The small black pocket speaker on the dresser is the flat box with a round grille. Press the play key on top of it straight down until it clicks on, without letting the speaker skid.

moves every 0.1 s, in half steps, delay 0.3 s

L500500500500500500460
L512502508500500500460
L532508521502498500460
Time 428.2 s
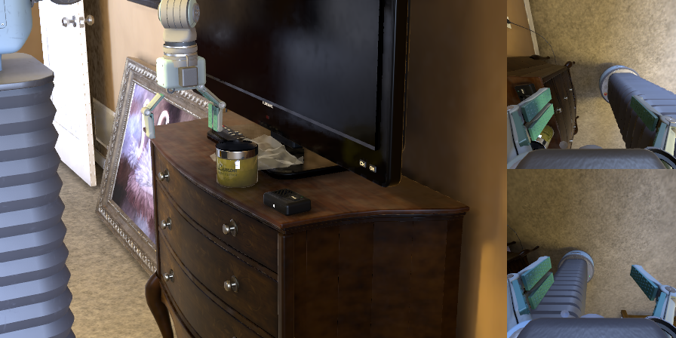C517 R361591530500600500410500456120e336553581 L463605644500600500410500456120e464499680

L555514537502498500460
L574520550502498498460
L583524557502498498460
L581526557502498498460
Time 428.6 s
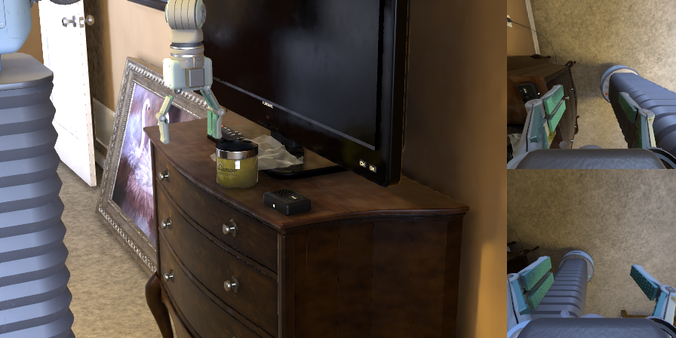C517 R361591529500600500410500456120e336552581 L467606647500600500411500455079e466501684

L581528559501496496463
L579528560501496494500
L579532562499496494500
L578536562499496494500
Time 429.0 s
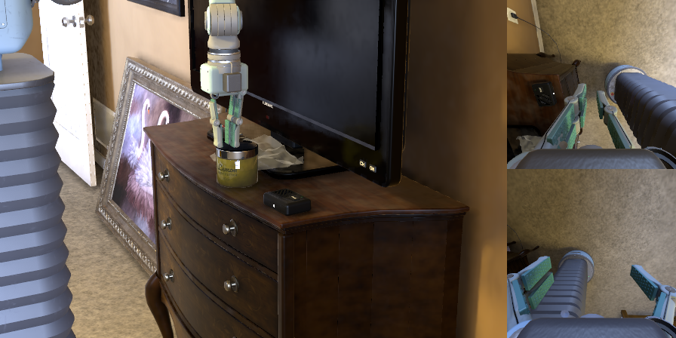C517 R362591530500600500410500456120e336552581 L484611658499600499411499454011e470516703

L574542563499496494500e482592540
L569546561499496494500
L564554556497496494500
L560558555497496494500
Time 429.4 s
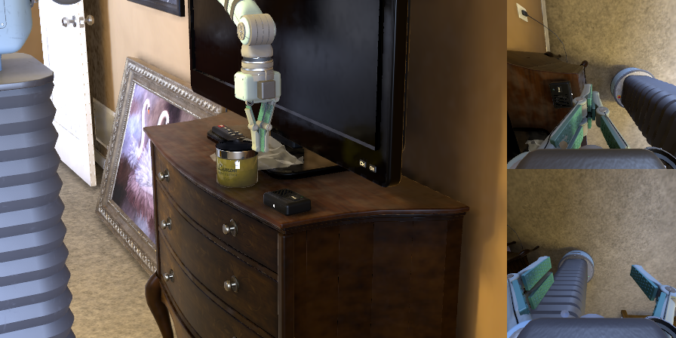C517 R361591530500600500410500456120e336552581 L500618671501600497413500452000e469533716

L548556545
L534546533501498496500
L519528517
L509512507
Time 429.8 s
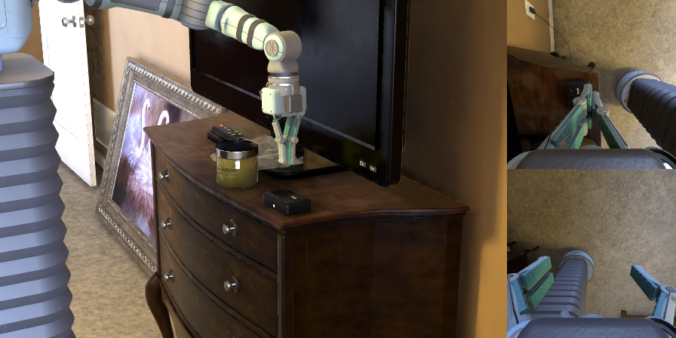C517 R361591530500600500410500456120e336552581 L513629683502600493414498449000e465553720

hold
hold
L500502502
L505524503
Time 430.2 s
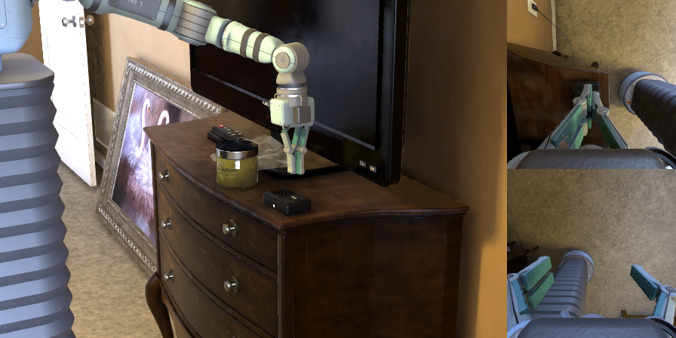C517 R361591529500600500410500456120e336552581 L517634686503600494414499449000e463561716

L509546505
R500500500 L509558503
L506556501
L502544500
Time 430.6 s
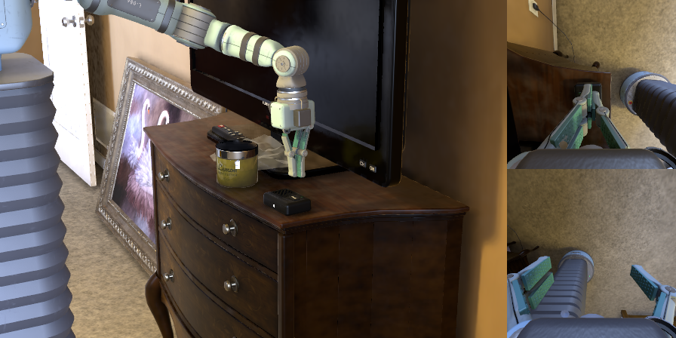C517 R361591530500600500410500456120e336552581 L518638686503600494414500449000e463563715

L500530500
L498520500
L500514500
L500514500
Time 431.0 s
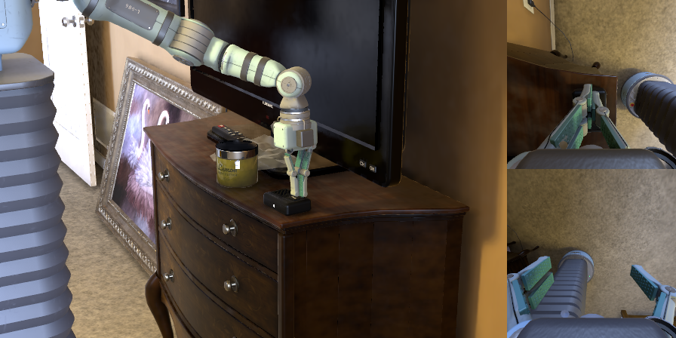C517 R361591530500600500410500456120e336553581 L519648687503600494414500449000e462570706

L500512498
hold
L500510500
hold
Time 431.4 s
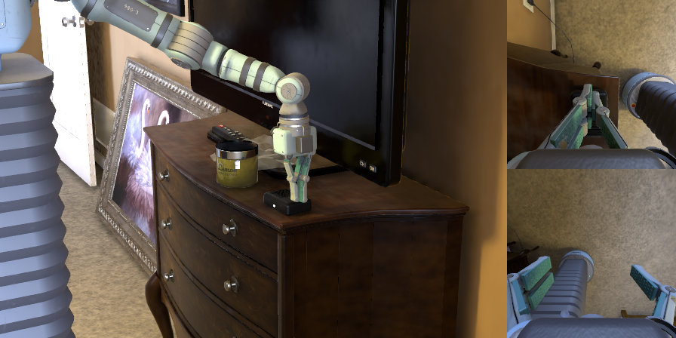C517 R361591530500600500410500456120e336552581 L519651687504600494414500449000e462572702

hold
L500498500
L500486500498498500540
L502466500498500500540
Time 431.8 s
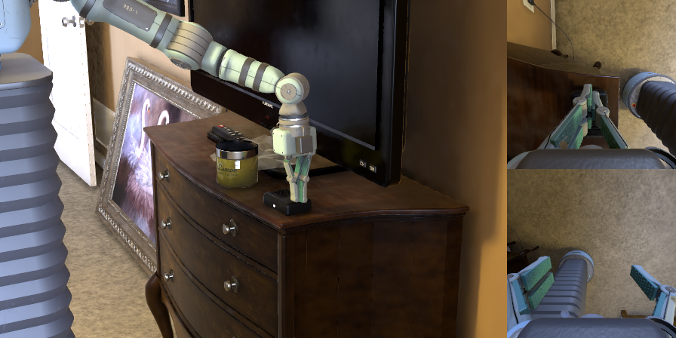C517 R361591530500600500410500456120e336552581 L519651687504600495414501449000e462572701

L500446500498500500540
L491428495498500500540
L482424491498500500540
L475424486500500502540
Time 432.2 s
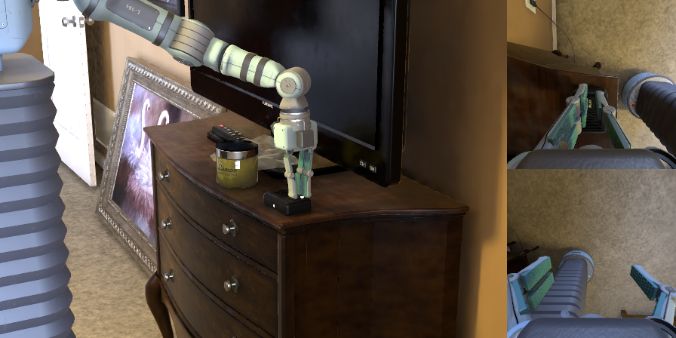C517 R362591530500600500410500456120e336552581 L519646687504600494414501448023e462571706

L475434484501500504540
L479450483499500504536
L482466487
L489482494
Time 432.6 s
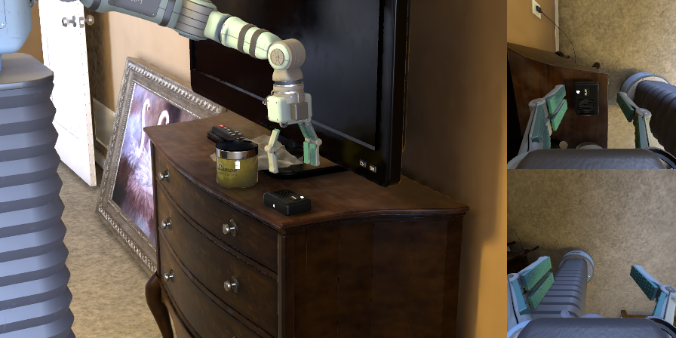C517 R361591530500600500410500456120e336552581 L516631684505600495415502448094e464559718

L496492499
L498496500
hold
hold
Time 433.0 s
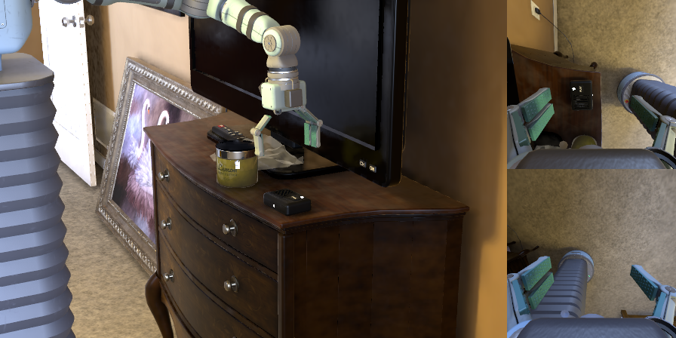C517 R361591530500600500410500456120e336552581 L513625682504600495415501448120e466547721

hold
hold
hold
hold
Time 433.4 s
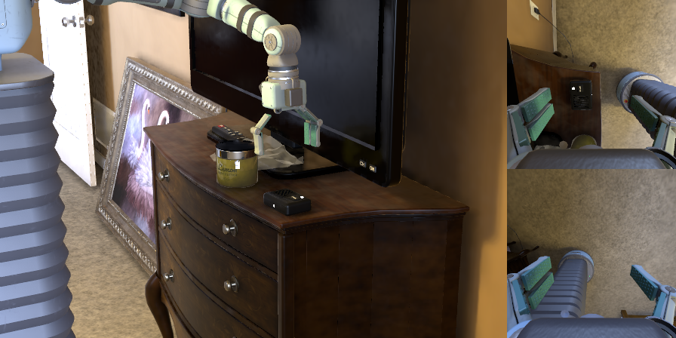C517 R361591530500600500410500456120e336552581 L513624682504600494415500448120e466546720

hold
hold
hold
hold
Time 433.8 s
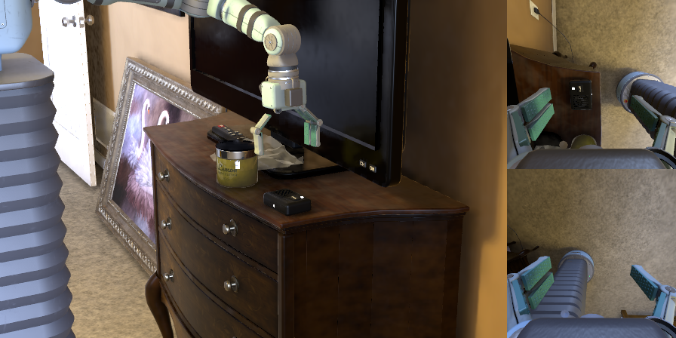C517 R361591530500600500410500456120e336552581 L513624682503600494415500448120e466546720

hold
hold
hold
hold
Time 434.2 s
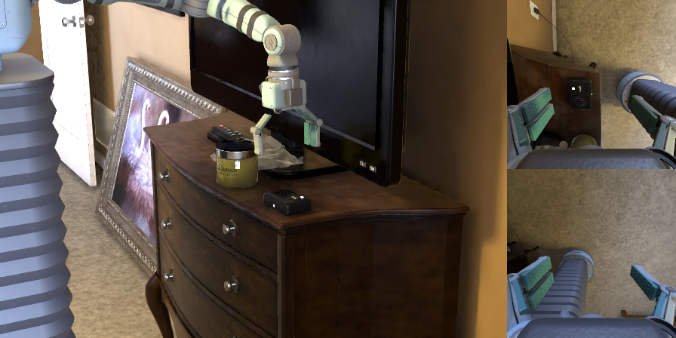C517 R361591530500600500410500456120e336552581 L513624682503600494415500448120e466546720

done
